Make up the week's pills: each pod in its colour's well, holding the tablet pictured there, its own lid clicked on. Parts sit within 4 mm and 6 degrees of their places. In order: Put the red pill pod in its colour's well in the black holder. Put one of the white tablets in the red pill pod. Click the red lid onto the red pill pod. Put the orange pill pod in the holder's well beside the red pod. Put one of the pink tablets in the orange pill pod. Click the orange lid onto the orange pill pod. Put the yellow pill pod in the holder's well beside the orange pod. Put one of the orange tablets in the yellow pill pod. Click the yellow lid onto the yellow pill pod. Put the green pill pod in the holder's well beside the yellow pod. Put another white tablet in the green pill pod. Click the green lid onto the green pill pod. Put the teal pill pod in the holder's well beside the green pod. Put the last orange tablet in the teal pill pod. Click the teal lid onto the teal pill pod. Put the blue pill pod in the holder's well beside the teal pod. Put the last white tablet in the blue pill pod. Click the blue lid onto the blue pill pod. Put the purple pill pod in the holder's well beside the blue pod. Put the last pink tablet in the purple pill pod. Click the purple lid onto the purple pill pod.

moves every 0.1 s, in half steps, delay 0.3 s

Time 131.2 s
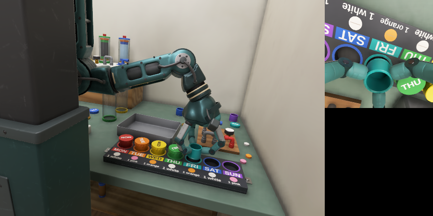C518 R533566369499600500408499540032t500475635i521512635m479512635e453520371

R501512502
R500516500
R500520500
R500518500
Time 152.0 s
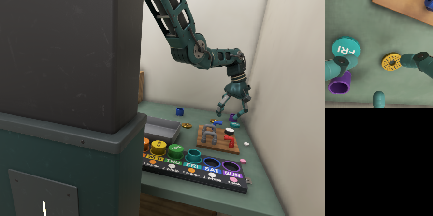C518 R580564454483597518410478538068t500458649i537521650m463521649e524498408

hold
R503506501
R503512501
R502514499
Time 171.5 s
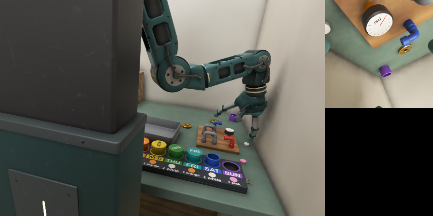C518 R582557422505576565462441572148t500417653i572542653m428542653e511514379

R503510498
R502512499
R500512500
R500510500
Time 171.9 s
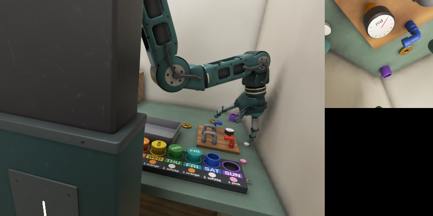C518 R582558422505576565462442572148t500417653i572542653m428542653e510514379

R499506498
R492502496
R483500492
R476500489
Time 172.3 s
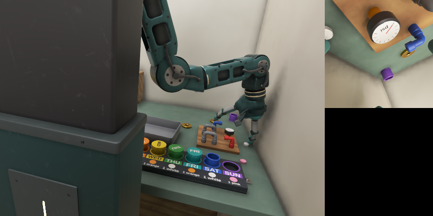C518 R583560422505576565462442572148t500417653i572542653m428542653e510514379

R475500488
R478500488
R480498492
R488490496
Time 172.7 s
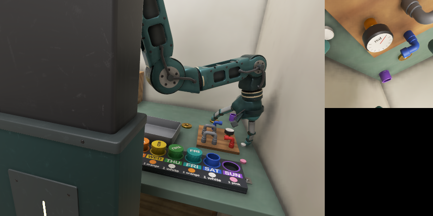C518 R579561420505576565462442572148t500417653i572542653m428542653e507516378

R496484498500498500500
R499480498497494499500
R498480497493488500500
R490486492484472498500
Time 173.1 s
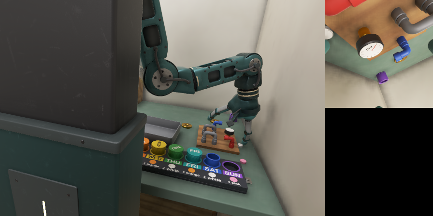C518 R575559418505576565462442572148t500417653i572542653m428542653e503517376

R485490488474454498500t500502500i498499500m502499500
R481494486471438500500t500505500i496498500m504498500
R480496484472428504500
R479500483476424511500t500501500i498499501m502499501
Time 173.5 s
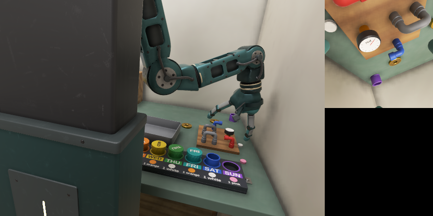C518 R574556417496581558450448569148t500417653i572542653m428542653e505516377

R479504483481426515500t500510502i487492503m513492503
R481508486487438516500t500499500i499499500m501499500
R485512488493450514500t500508502i488493502m512493502
R490516492495468511500t500496498i506503497m494503497
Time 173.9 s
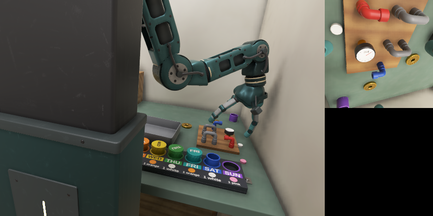C518 R569556413468589531421456543141t500421653i568539653m432540653e512514381

R494518494499482506500
hold
R499504498i504502499m496502499
hold
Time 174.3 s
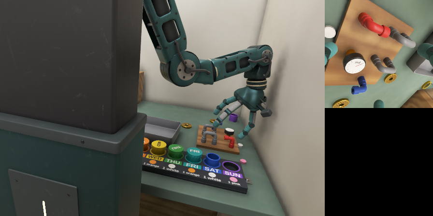C518 R565558410452587513415451519129t500425654i562536654m438536654e517511383

hold
R500506500
R501512502498500501500
R499514503
R500510500
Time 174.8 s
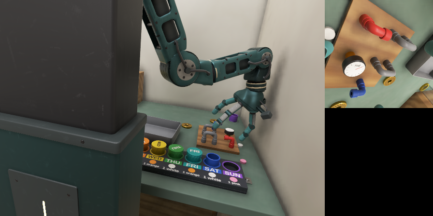C518 R565559410452587513415450518140t500422652i568539652m432539652e517511383

R499510498
hold
R496508491t500497500
R493508483
